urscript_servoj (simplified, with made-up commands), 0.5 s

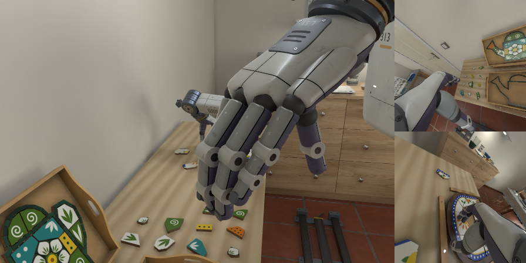R joints 34 32 18 47 -22 -100 102, 437 -674 845, 0 1 -100, -76 -65 -1, 51, tips 15 14 124, 24 80 125, 6 80 125, -10 40 66, -21 39 59. L joints 94 76 -70 129 70 -97 70, 459 337 1203, 0 0 -100, -92 -39 0, 96, tips 15 12 123, 21 -106 124, 4 -106 125, -13 -107 122, -28 -104 102. Torso joints 782. Base. Camera 530 596 1338, -3 -94 -33, -100 4 -3
right: servoj([0.5923, 0.5650, 0.3217, 0.8168, -0.3754, -1.7401, 1.7801])
right: rq_move(119)
right: set_thumb([0.015, 0.014, 0.124])
right: set_index([0.024, 0.080, 0.125])
right: set_middle([0.006, 0.080, 0.125])
right: set_ring([-0.010, 0.040, 0.066])
right: set_little([-0.021, 0.039, 0.059])
left: servoj([1.6381, 1.3244, -1.2223, 2.2507, 1.2143, -1.7004, 1.2281])
left: rq_move(0)
left: set_thumb([0.015, 0.012, 0.123])
left: set_index([0.021, -0.106, 0.124])
left: set_middle([0.004, -0.106, 0.125])
left: set_ring([-0.013, -0.107, 0.122])
left: set_little([-0.028, -0.104, 0.102])
set_torso([0.782])
set_base([0.000, 0.000, 0.0000])

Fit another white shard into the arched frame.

right: servoj([0.4082, 0.6163, 0.1964, 1.0607, -0.1330, -1.3725, 1.1897])
right: rq_move(118)
right: set_thumb([0.015, 0.013, 0.124])
right: set_middle([0.007, 0.080, 0.125])
left: servoj([1.6392, 1.3240, -1.2215, 2.2505, 1.2153, -1.7016, 1.2279])
set_base([0.000, 0.000, 0.0001])
